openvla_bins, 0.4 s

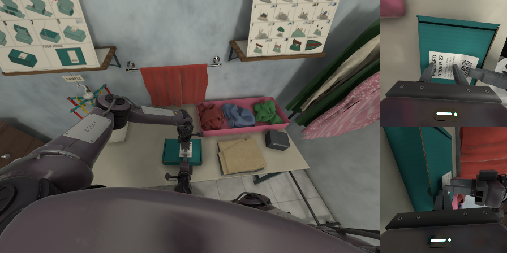R -29 188 778, 2 -54 84, 0 -84 -54, 0. L -27 128 821, 0 55 84, -1 84 -55, 47. Base. Head 10 55. Camera 837, 0 -57 -82

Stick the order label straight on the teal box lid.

128 128 128 128 128 128 28 128 129 128 128 128 128 108 128 128 128 128 128
